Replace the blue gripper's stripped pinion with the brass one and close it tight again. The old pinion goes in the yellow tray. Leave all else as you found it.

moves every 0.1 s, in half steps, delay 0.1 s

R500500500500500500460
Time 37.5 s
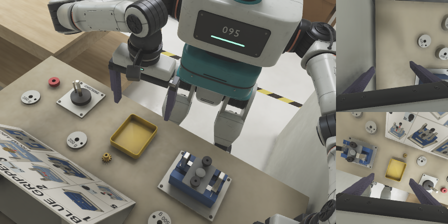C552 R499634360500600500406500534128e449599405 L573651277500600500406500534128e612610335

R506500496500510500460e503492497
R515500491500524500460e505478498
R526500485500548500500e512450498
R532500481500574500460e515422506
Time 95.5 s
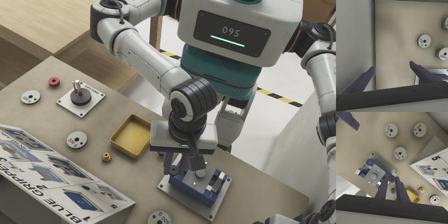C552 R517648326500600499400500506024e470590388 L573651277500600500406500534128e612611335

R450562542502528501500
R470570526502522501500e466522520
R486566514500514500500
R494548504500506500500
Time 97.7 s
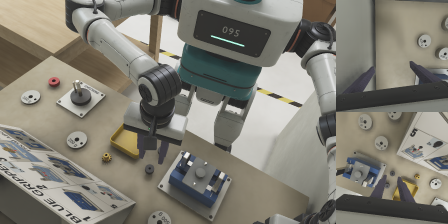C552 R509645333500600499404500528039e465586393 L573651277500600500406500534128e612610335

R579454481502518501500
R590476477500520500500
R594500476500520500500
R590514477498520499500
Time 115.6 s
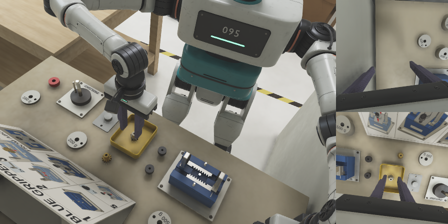C552 R489658356500600500413500550039e443594415 L573651277500600500406500534128e612611335

R440500440500492500500e509500484
R449510451500492500500e509502484
R463516465
R480520481499498502500
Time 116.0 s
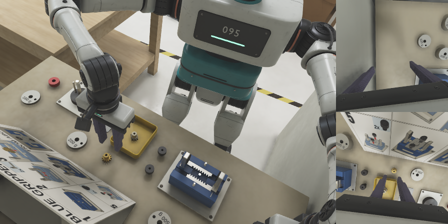C552 R477658344501600501410501544039e445595411 L573651277500600500406500534128e612611335

R494516493
R501510498
R500504500
hold
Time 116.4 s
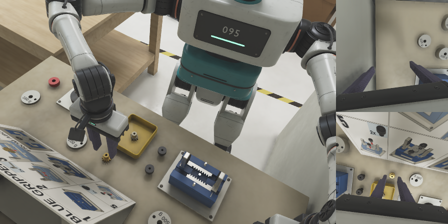C552 R476661342500600500410500544039e445596411 L573651277500600500406500534128e612610335

hold
hold
R500510500
R500522500
R499532502
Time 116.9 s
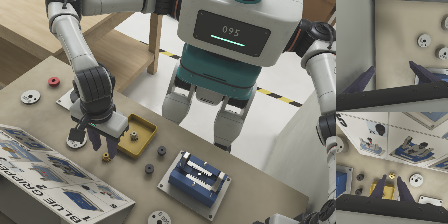C552 R476664342500600500410500544039e445597411 L573651277500600500406500534128e612610335

R499532502
R502526501
R501518498
R500508500499500502500
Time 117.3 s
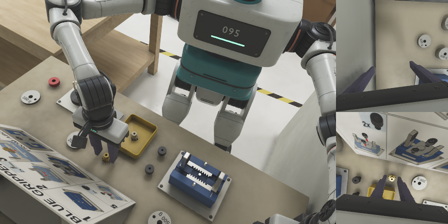C552 R476669342500600500410500544039e444600411 L573651277500600500406500534128e612610335

hold
R500500500
R500500500500500500494
hold
hold
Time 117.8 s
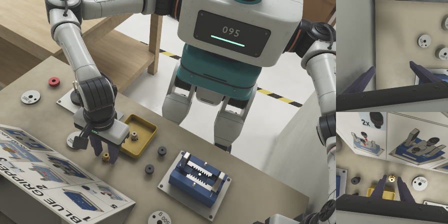C552 R476670343500600500410500544039e444600411 L573651277500600500406500534128e612610335

hold
R500500500500500500494
hold
R500500500500500500494
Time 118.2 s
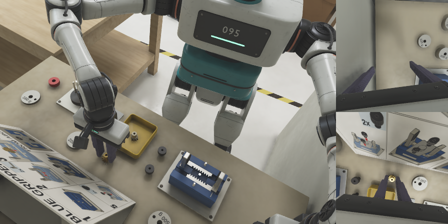C552 R476670343500600500410500544021e444600411 L573651277500600500406500534128e612610335

hold
R500500500500500500494
hold
R500500500500500500495
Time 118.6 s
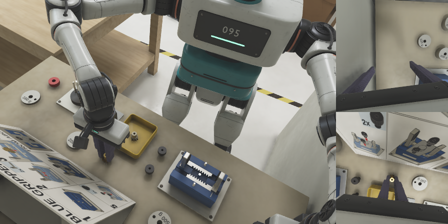C552 R476670343500600500410500544015e444600411 L573651277500600500406500534128e612610335

hold
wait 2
R500488500500500500495
R500472500
R503448499
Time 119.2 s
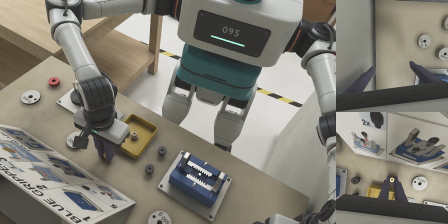C552 R476668343500600500410500544014e444599411 L573651277500600500406500534128e612610335

R508426497500502500500
R517410496
R529406493500502500500e521452485
R547412487
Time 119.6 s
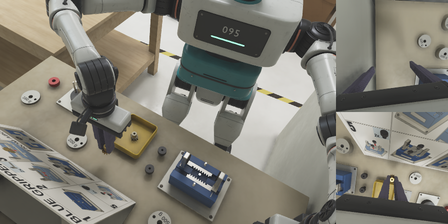C552 R479649342500600500411500545014e447590409 L573651277500600500406500534128e612610335

R563424483500502500500
R578442478500504500500
R588460476
R596476473500502500500
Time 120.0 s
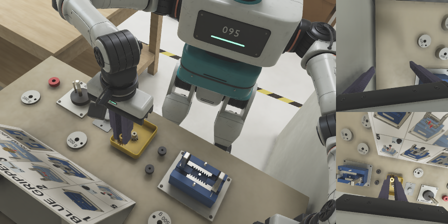C552 R493636338500600500412500547014e457583400 L573651277500600500406500534128e612610335

R598490472501502498500
R600498472
R600502472498502499500e570488458
R600504472498504499500
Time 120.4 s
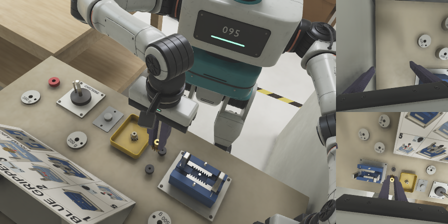C552 R518634332500600500413499548014e473581390 L573651277500600500406500534128e612610335

R596510473
R586530475498502499500
R574550479
R545562486
